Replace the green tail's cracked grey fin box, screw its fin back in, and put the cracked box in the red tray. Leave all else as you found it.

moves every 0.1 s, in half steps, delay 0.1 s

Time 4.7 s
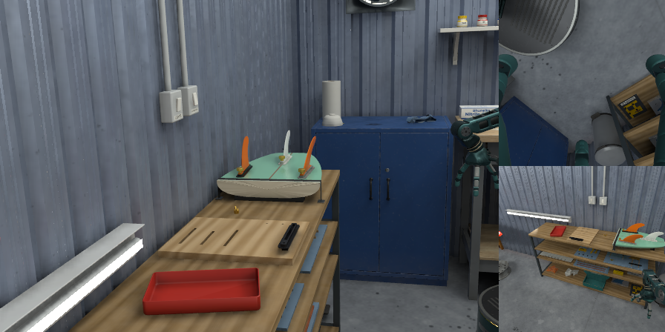C513 R714656779500600500401500488148t500416653i573542653m427542653e757571782

hold
R497500503499510504500t500506500i495497500m505497500
R493502510499526508500t500512500i490494500m510494500
R488500519501544511500i490494500m510494500
R483494526500558513500t500509500i491495500m509495500
R477486533499568510500t500506500i491495500m509495500
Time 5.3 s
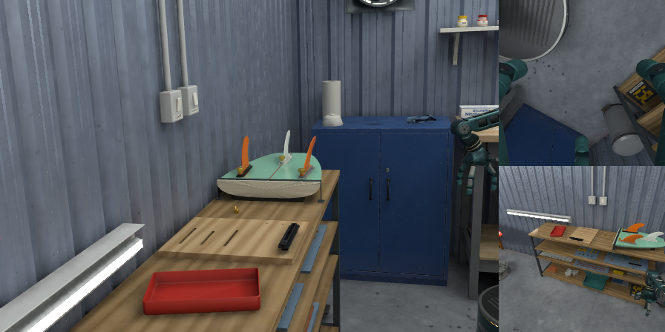C513 R711655782492600501402492519127t500428653i562536653m438536653e760572784

R476482536496572505500t500505500i491495500m509495500
R474474542497576503500t500505500i491495500m509495500
R471466545497578501500t500507500i491495500m509495500
R472460550496578499500t500508500i490495500m509495500
R470454554495578496500t500508500i490494500m510494500
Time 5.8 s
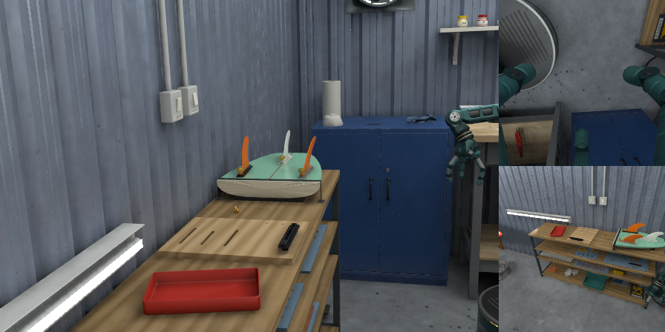C513 R704647794492600504440492580100t500438653i549528653m451528653e759572788

R469448557495576496500t500508500i490494500m510494500
R468444561495576496500t500508500i490494500m510494500
R470442562497578497500t500508500i490494500m510494500
R469438564497578497500t500508500i489494500m511494500
R471436564496578499500t500511500i489494500m511494500
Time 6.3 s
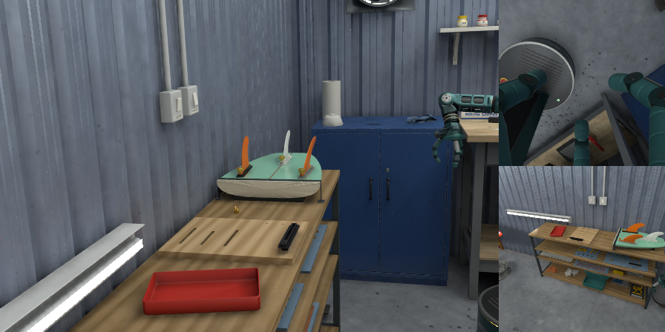C513 R696632811499600503510497599069t500450653i534520653m466520653e756570795

R471434564498576499500t500512500i489493500m511494500
R472432562499576497500t500512500i495497500m506496500
R472432562499578497500t500513499i495497499m505497499
R472434562498578499500t500513499i496498499m504498499
R474436561500578500500t500505498i492495497m508495497
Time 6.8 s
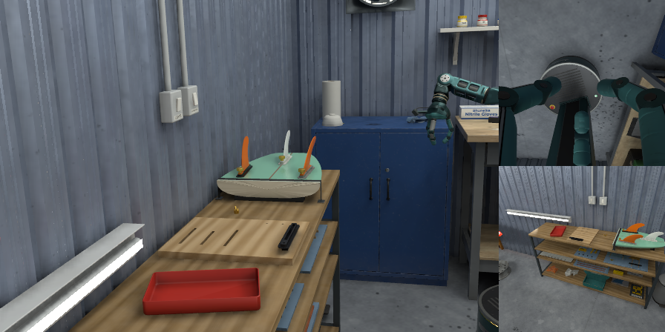C513 R688613829501600500575499566040t500469652i523514652m477514652e753568802

R476436555501578498500t500515494i477487489m523487489
R477438553500578500500t500503501i500500501m500500501
R478444550500574500500t500508498i492495497m508496497
R481448546500570500500t500517493i485491490m515491490
R483452541502566501500t500498502i508504503m492504503
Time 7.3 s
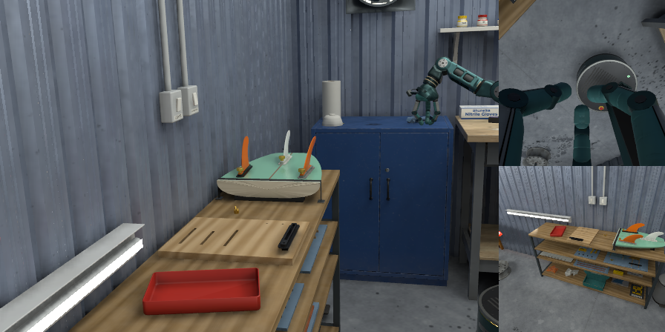C513 R683596844501600499600499501009t500483649i509505647m491505647e747565807

R485458535502560501500
R486466529502548501500t500487506
R491474522502538501500
R494484513502524501500
hold
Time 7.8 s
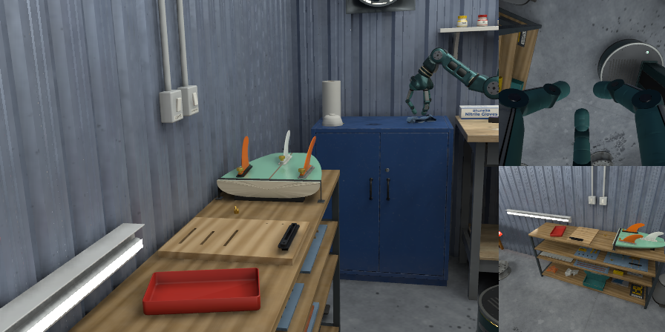C513 R679588852500600500591500460033t500475653i521512653m479512652e742562810

hold
R502500501500500500500
hold
R500500500 B500500501
B500500508
B500500521
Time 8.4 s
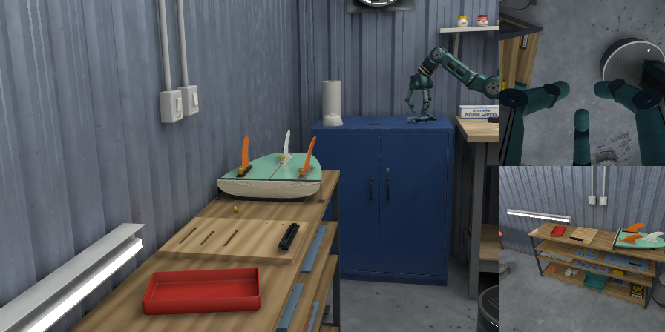C513 R679588852500600500591500459033t500475653i521512653m479512653e742562809

R499500497 B500500536
R499500496 B500500548
R499500496 B500500558
B500500566
B500500571
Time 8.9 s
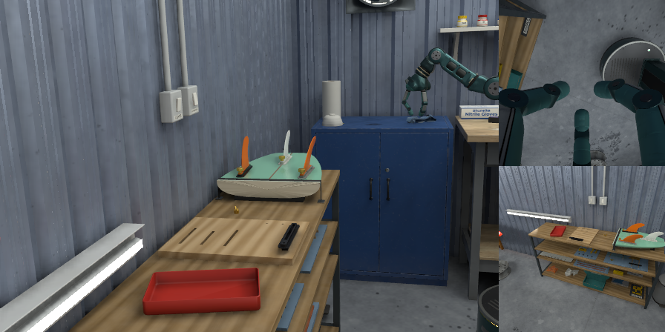C513 R671588834500600500596500473033t500475653i521512653m479512653e739562801

R501500498 B500500572
B500500572
B500500569
B500500563
B500500553
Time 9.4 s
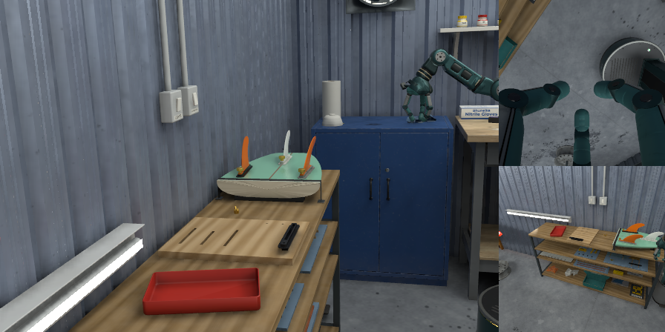C513 R663588794500600500600500502033t500475653i521512653m479512653e737562782

R499500502 B500500543
B500500530
R499500504 B500500517
R501500504 B501500505
B504500500
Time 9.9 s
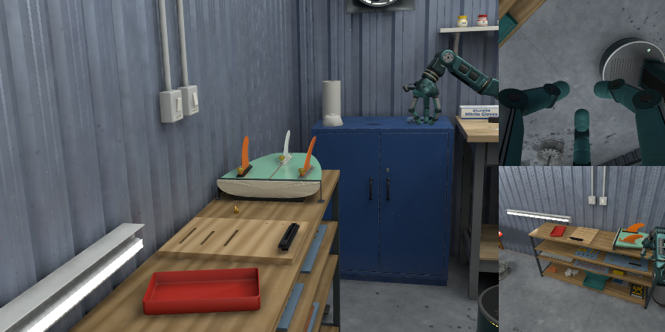C513 R662588778500600500599500515033t500475653i521512653m479512653e738562776

B510500499
B516500499
R495502496 B522500499
B527500500
B532500500
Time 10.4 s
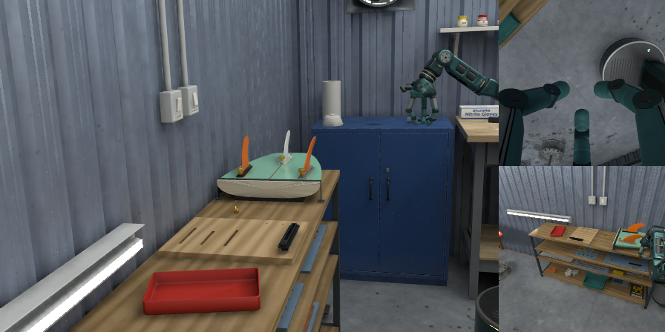C513 R658588775500600500599500514033t500475653i521512653m479512653e733562773

B536500500
B541500500
B546500500
B550500500
B554500500
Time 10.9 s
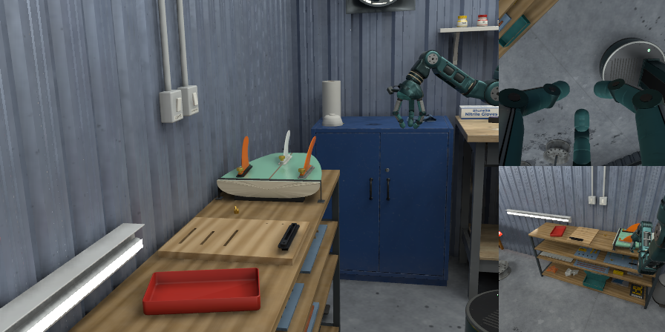C513 R641588762500600500599500514033t500475653i521512653m479512653e716562759

B557500500
B561500500
B564500500
B566500500
B568500500
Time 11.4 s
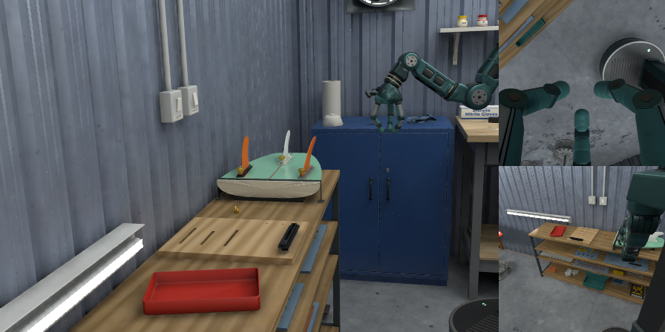C513 R616588741500600500599500514033t500475653i521512653m479512653e691562738

B570500500
B571500500
B572500500
B573500500
B573500500
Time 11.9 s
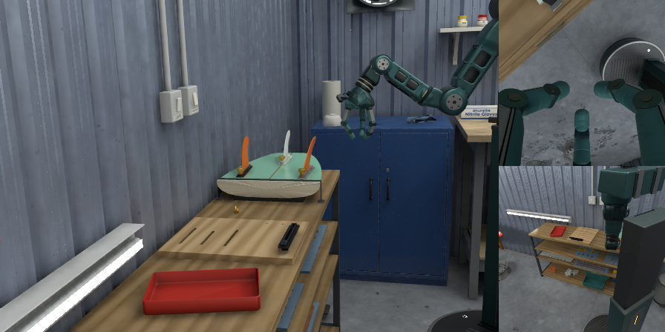C513 R582588713500600500599500514033t500475653i521512653m479512653e655562709

B573500500
B572500500
B570500500
B568500500
B567500500
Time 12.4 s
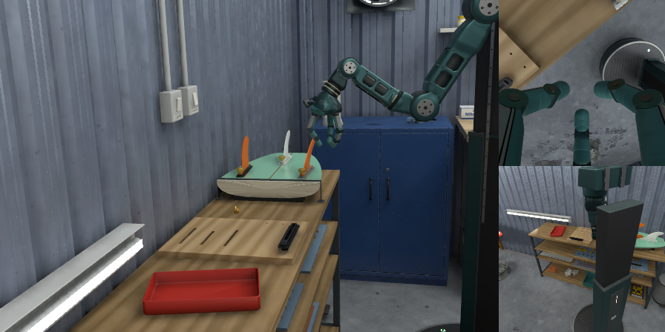C513 R551588688500600500599500514033t500475653i521512653m479512653e624562684

B565500500
B562500500
B558500500
B555500500
B551500500
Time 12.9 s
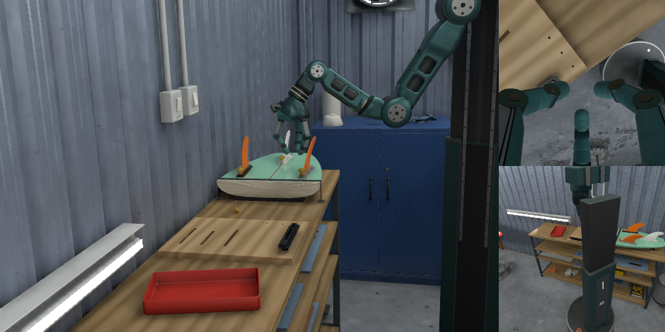C513 R525588666500600500599500514033t500475653i521512653m479512653e598562662

B547500500
B542500500
B537500500
B532500500
B528500500
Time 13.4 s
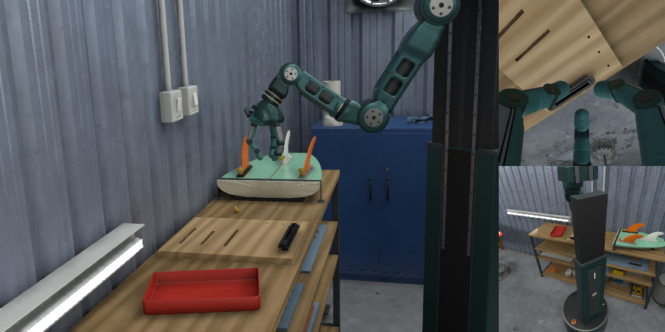C513 R506588651500600500599500514033t500475653i521512653m479512653e581562648

B523500500
B517500500
B511500500
B506500500
B502500498
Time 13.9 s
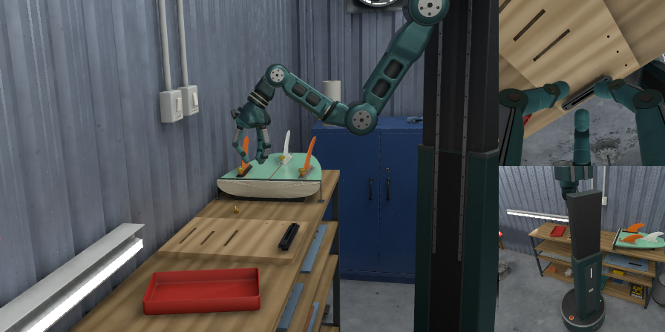C513 R499588645500600500599500514033t500475653i521512653m479512653e574562643

B500500490
B499500479
B500500469
R499500502 B500500460
B500500450
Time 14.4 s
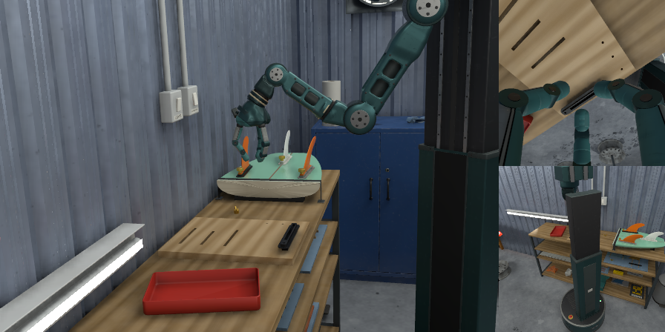C513 R499588652500600500600500509033t500475653i521512653m479512653e574562646

R499500502 B500500442
B500500436
B500500431
R501500503 B500500426
B500500423
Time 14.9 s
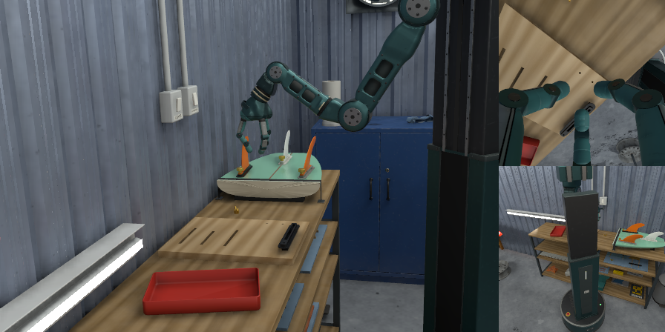C513 R503588687500600500599500483033t500475653i521512653m479512653e574562663

B500500422
B500500422
B500500423
B500500426
B500500430
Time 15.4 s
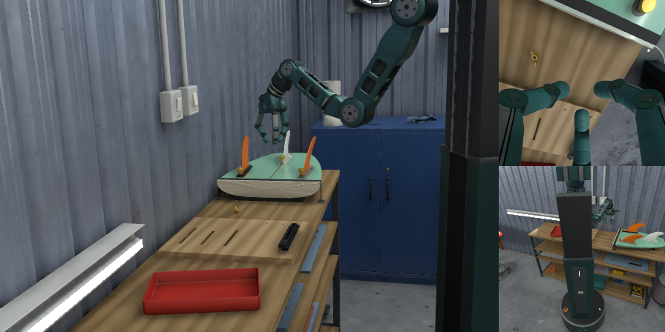C513 R519588724500600500589500455033t500475653i521512653m479512653e580562680

B500500436
B500500443
R499500497 B500500451
B500500460
B500500469
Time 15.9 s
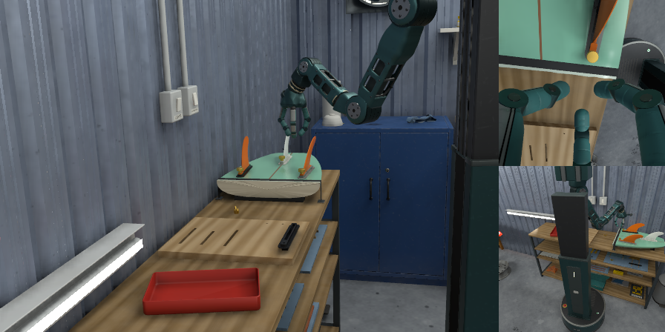C513 R537588745500600500578500437033t500475653i521512653m479512653e586562689

B500500479
R499498497 B500500490
hold
R499500497
hold
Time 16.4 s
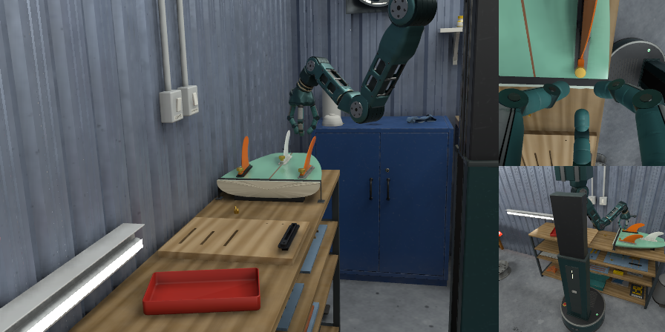C513 R543588752500600500573500432033t500475653i521512653m479512653e589562692

hold
hold
R499520497500496500500
R498542493500494500500
R497558489500494500500
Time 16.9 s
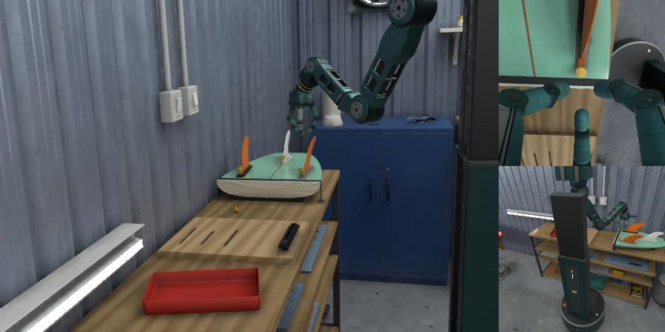C513 R543590751500600500574500433033t500475653i521512653m479512653e589562691

R496566486
R496572486
R495574488
R497570489
R497562491
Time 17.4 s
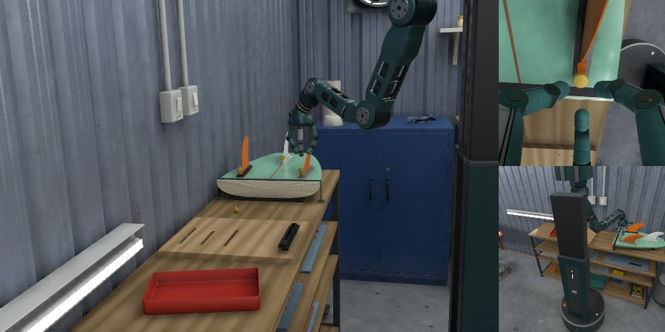C513 R541610748500600500576500435033t500475653i521512653m479512653e593567684

R497548495
R499534497t500503500i497498500m503499500
R500522500t500505500i495497500m505497500
R500516500t500505500
R500508500t500505500i495497500m505497500
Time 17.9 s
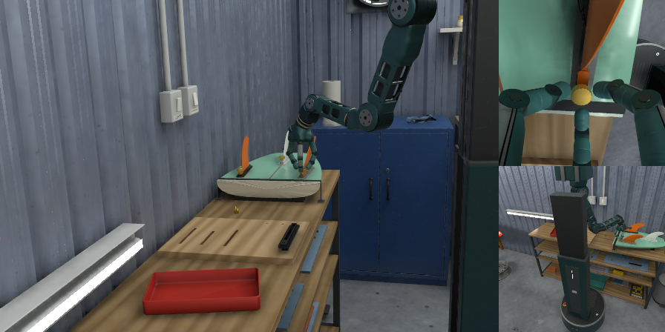C513 R541621747500600500576500435027t500478653i518511653m481511653e594567682

Rt500503499i497498499m503498499
Rt500505497i493496496m507496496
Rt500508496i490494494m511494494
R500500500500496500500t500509495i488493493m512493493
R499500502500474500500t500512495i485492492m515491492
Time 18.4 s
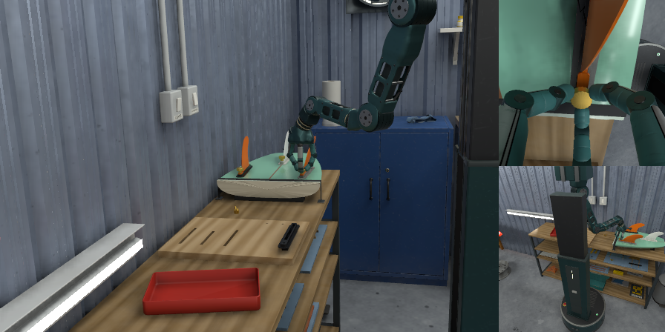C513 R541621747500600500576500435020t500482652i515509652m484509652e594567682

R499498502500448500500i485491491m515491491
R499498502500422500500
R499498502500400500500t500512494i484491490m517490490
R501498503502392501500i484491491
R501498503502390501500t500514493i482489489m519489489
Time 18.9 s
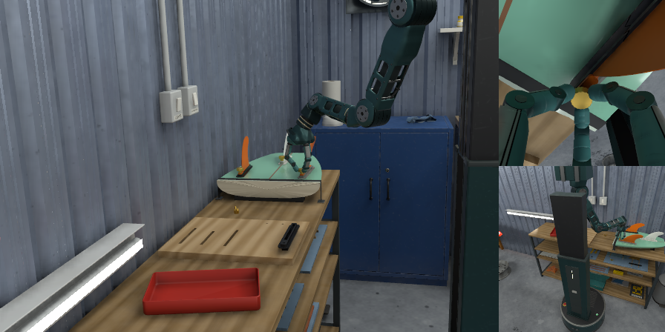C513 R541621747500600500600500497019t500482652i515509651m484509652e593565688

R502498501502390501500t500516492i480488487m521488487
R501498503504390501500t500517491i479488486m522487486
R501498503504390501500
R499498502504390499500
R499498502505390497500
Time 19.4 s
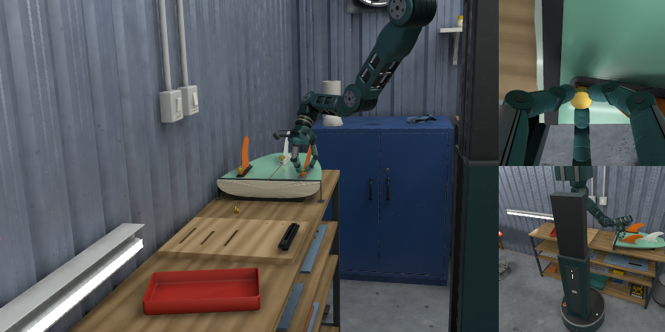C513 R541621747497600503543499590019t500482651i515508651m485509651e584552705

R501498503504390495500
R499498502504390495500
R499498502504390495500
R501498503505390497500
R501498503505390497500
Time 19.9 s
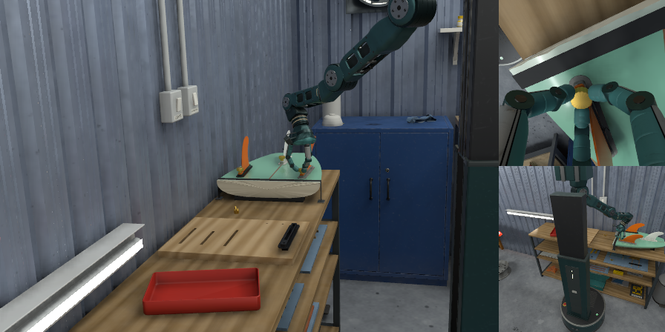C513 R541621746497600503444496583018t500482651i515509651m485509651e570537711

R499498502506390495500
R499498502506390495500
R499498502503390497500
R499498502503390497500
R499498502503390497500
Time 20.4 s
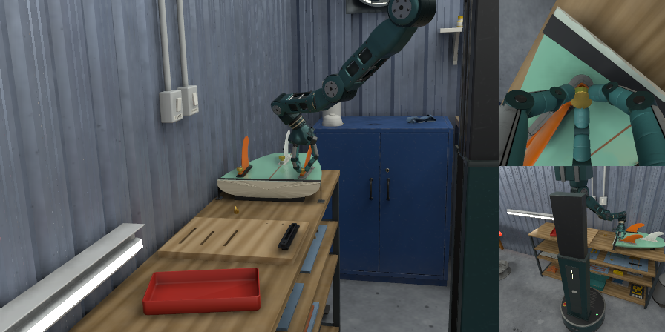C513 R541621746497600502400497503018t500482651i515509651m485509651e569546702

R499498502501390496500
R499498502501390496500
R499498502501390496500
R499498502501392498500
R499498502500390500500
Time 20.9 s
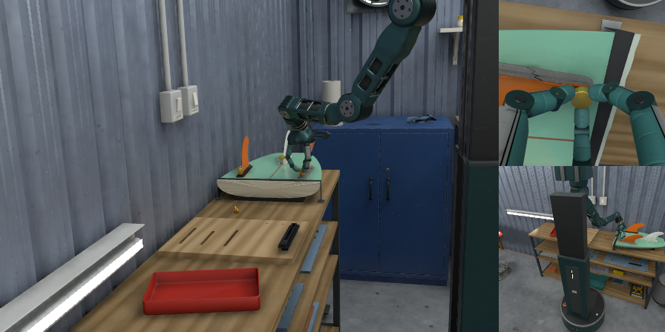C513 R541621746500600500456500410018t500482651i515509651m485509651e582562686

R499498502500390500500
R499498502502394501500t500513494i484490491m516490491
R499498502502412501500t500504498i494497497m506497497
R499498502502434501500t500499500i501500500m499500500
R499498502500464500500t500499500
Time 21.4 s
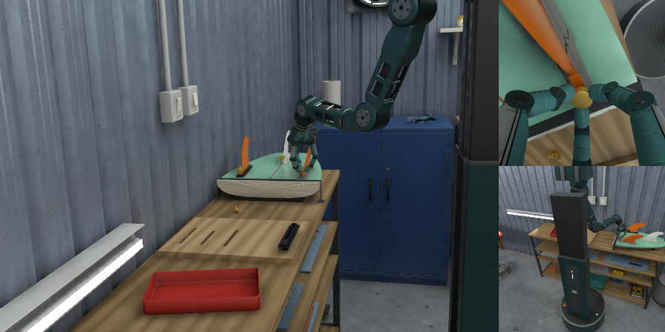C513 R541621747500600500542500409021t500482652i516509652m484509652e591567681

R499500502500488500500t500498500i501501500m499501500
Rt500497500i501501499m499501499
Ri502501499m498501499
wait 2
R503500499t500498501i502501501m498501501
R503502499i502501501
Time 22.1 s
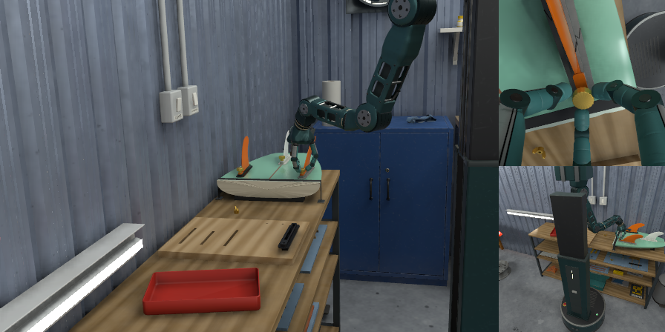C513 R541621747500600500546500411028t500478652i519511651m481511651e592567681

Rt500498501i502501501
Rt500498500
hold
Rm499501500
R501500498500514500500
R501500498500538500500
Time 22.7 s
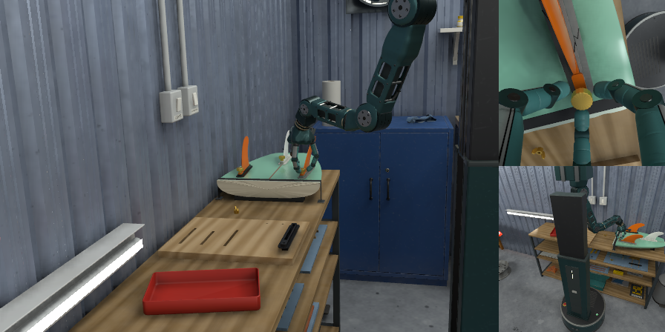C513 R541621747500600500542500409033t500475652i521512652m479512652e592567681

R500498500500566500500
R500498500500592500500
R498498499500606500500
R497498501502608501500
R497498501501610503500
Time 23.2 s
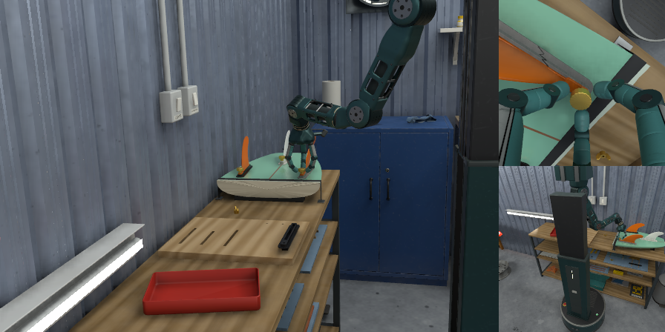C513 R541621746500600500460500408033t500475652i521512652m478512652e583563685

R497500501501610503500
R499500502501610503500
R500498500501610504500
R500498500499608504500
R499500502497608503500
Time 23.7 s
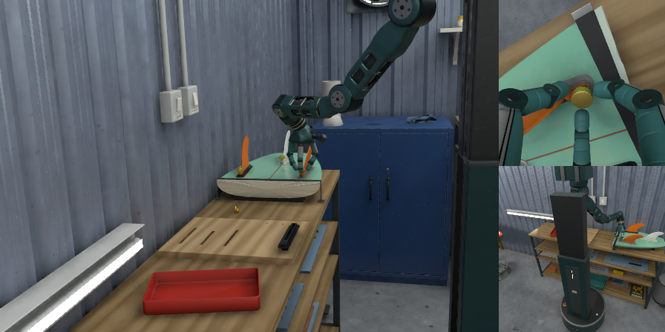C513 R541621746498600503401498488033t500475652i521512652m478512652e571550697

R499500502497610503500
R502500501497610503500
R502498501497610501500
R502498501497610501500
R502500501497610503500
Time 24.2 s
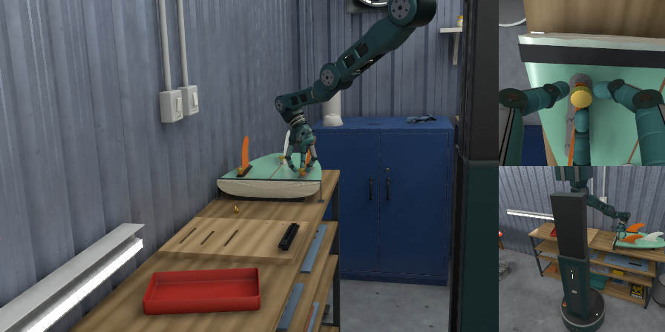C513 R541621747498600503440496580032t500475652i521512652m480512652e569536712

R504502499497610503500
R502500501496610505500
R503502499497608503500
R503502499497608503500
R501500498497610501500
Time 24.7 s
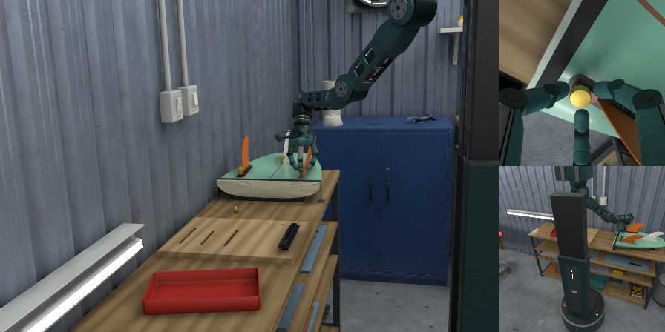C513 R541621747498600503539498592033t500475652i521512652m479512652e583550706

R501500498497610501500
R501502498497610501500
R501502498496610501500
R501502498498610499500
R501502498498608499500
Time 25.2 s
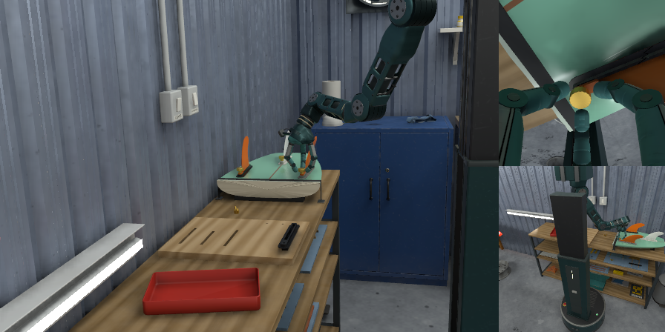C513 R541621747500600500599500512032t500475652i519511652m479512652e592563692

R503504499500610500500i503502501
R500502500500598500500t500504500i497498500m504498500
R500502500500578500500i496498500
R498500499500550500500t500504500
R498500499502522501500t500504500i496498500m504498500
